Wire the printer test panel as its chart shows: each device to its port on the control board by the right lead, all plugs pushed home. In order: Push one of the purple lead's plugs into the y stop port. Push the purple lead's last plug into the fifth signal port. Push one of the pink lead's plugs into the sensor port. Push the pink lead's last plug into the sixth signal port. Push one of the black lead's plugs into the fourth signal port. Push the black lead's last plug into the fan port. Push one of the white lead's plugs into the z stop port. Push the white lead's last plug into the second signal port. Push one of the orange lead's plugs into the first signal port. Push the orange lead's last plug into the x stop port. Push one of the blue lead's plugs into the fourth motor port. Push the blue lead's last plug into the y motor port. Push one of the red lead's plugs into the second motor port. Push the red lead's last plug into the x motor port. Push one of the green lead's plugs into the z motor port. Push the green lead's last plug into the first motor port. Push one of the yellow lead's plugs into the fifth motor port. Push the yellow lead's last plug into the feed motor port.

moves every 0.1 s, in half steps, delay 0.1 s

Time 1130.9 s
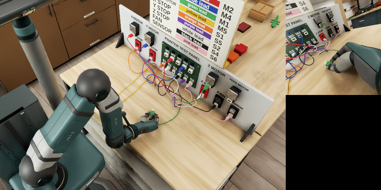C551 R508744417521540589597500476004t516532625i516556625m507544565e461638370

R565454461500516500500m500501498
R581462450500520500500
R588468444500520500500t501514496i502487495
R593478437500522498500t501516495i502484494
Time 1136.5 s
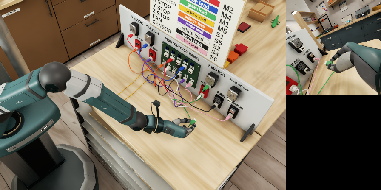C551 R548730394573539556561500421004t517533625i516557625m507545563e428651389

Rt502520493i503481492
Rt500513496i501488495
Ri501487495
hold
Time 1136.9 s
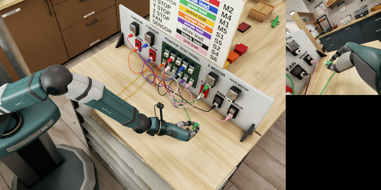C551 R551730392574539555560500420004t517533625i518558626m507545563e429653388

R500500500 B497500500
B490500500
B479500500
B467500499
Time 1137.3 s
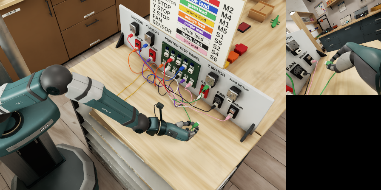C551 R550730392574539555560500420004t517533625i516558625m507545563e428653389

B457500499
B448500499
B441500499
B436500499
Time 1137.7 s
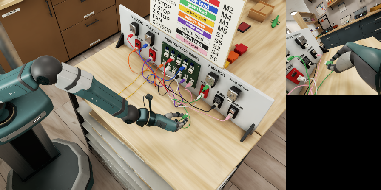C551 R538730405574539555559500420004t517533625i516558625m507545563e416653401

B433500499
B431500499
B432500499
B435500499
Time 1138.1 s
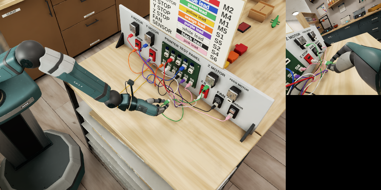C551 R518730424574539555559500419004t517533625i516558625m507545563e396653421

Rt499513496 B440500499
B446500499
B455500500
B465500500
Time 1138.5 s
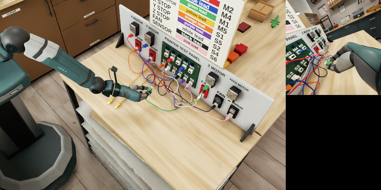C551 R502730440574539554559500419004t516533625i516558625m507545563e379653440

B476500500
B487500500
hold
hold
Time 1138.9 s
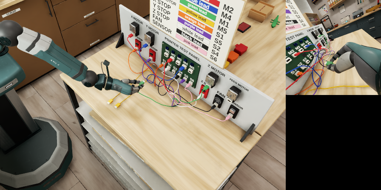C551 R493730450574539554559500419004t515533625i516558625m507545563e371653448

hold
hold
hold
hold
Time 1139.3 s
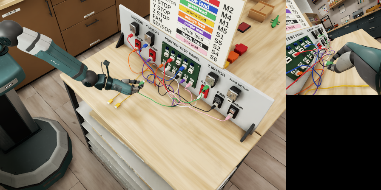C551 R493730450574539554559500419004t515533625i516558625m507545563e371653448

R504486507
R507470515500498500500
R511452524500496500500
R515446530500496500500
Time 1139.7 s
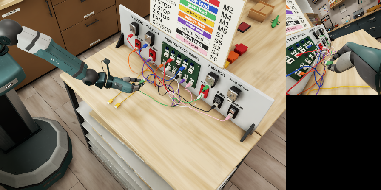C551 R494727452574539555560500420004t515533625i516558625m507545563e370652448

R519452531500496500500
R520466528500496500500
R522474526500496500500
R524480524500496500500
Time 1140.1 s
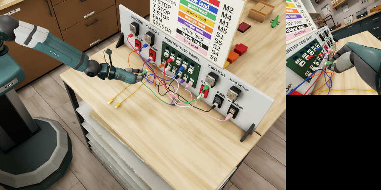C551 R497718458572539557562500422004t515533625i516558625m507545563e369649451

R524482524500496500500
R525484523500496500500
R523486522
R520488516500498500500
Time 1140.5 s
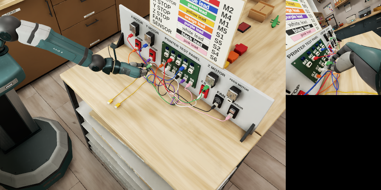C551 R502714463570539559564500423004t515533625i516558625m507545563e370651452

R510494510500498498500
R503498503
hold
hold
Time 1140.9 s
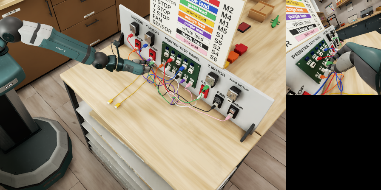C551 R505712466570539560565500424004t515533625i516558625m507545563e371653453

R512502510501498504500
R527504521500498510500
R542504534499496515500
R549504538499496516500t502514496i502485494
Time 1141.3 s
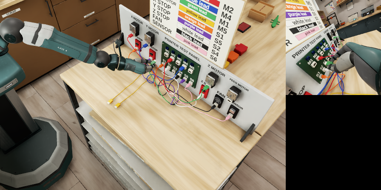C551 R508713468568541561566502425004t515533625i516558625m507545563e373655454

R542502532501496512500
R529502522t502517495i503482493
R520500518500498502500t502520493i503481492
R518500515500498500500t502517495i503483494
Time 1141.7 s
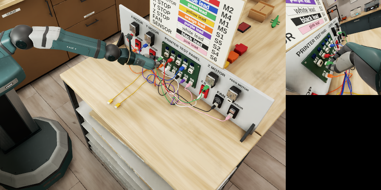C551 R516714475562547563568508427004t515532625i516558625m507545563e378665457

R510500510t501513496i502487495
hold
hold
hold
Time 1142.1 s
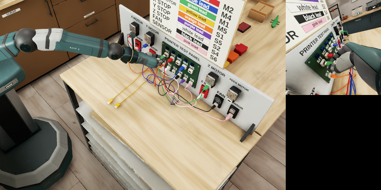C551 R518714477562547563568508427004t515532625i516558625m507545563e379670458

hold
R504500499t502512497i502488496
R506500499i502489496
R506502499t502511497i502490497
R504498501t501510497
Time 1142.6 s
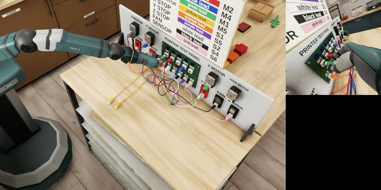C551 R519714477562547563568508427005t515532625i516558625m507545563e380671458

R502500502i501491497
R503500503
Rt501509498
hold
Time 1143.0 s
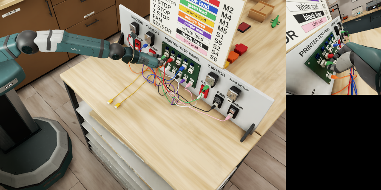C551 R520714477562547563568508427005t515532625i516558625m507545563e380672458

Rt501511497i502489496
Rt501513497i502488496
Rt501514496i502487495
Rt501509498i501492498
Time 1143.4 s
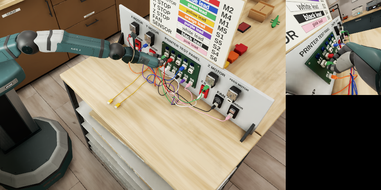C551 R520714478562547563568508427005t515532625i516558625m507545563e380672458

hold
Rm500500501
Rt502511497i502488496
R502500502t502513496i502487495
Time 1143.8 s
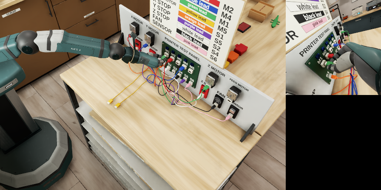C551 R520714478562547563568508427005t515532625i516558626m507545563e380672458

Rt502514496i502485494
R500498502t503516495i503484494m500500499
R500498502500500500500t503518494i503483493
R500498502
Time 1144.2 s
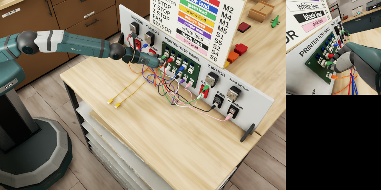C551 R520714478562547563568508427004t515532625i516557625m507545563e380673458

R500498502500500502500
R503496503
R503498503502500502500
R503498505
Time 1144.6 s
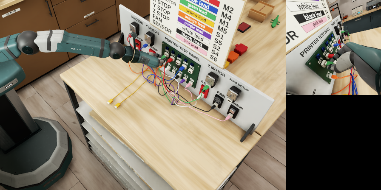C551 R520713478561547563568509427004t515532625i516558625m507545562e380673458

R504498507504502501500
R504500509505502503500
R506500509
R506500509502500502500
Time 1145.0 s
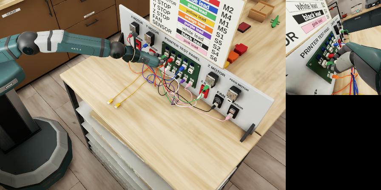C551 R520713478561547564567511427004t514533625i516558625m507545562e381674458

hold
hold
hold
hold
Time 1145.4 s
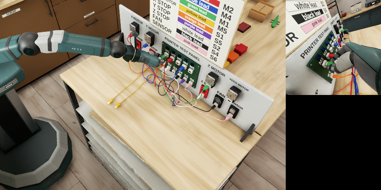C551 R520713478561547564567513427004t513532625i516557625m507545562e381675458

R502500510505502505500t506521493i504481492m500500501
R501502514510504508500t507530488i506472486
R503502514508502507500t507531487i505470484
R505504511502500502500i503469483
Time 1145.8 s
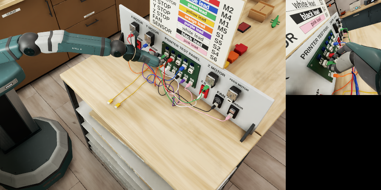C551 R520713479560546565565518426003t513534624i519558625m507545563e381675458

R506502511495496497500t508530487i505470484m500500499
R508500510492494493500
R507498513492494492500t510531487
R505498515494496493500
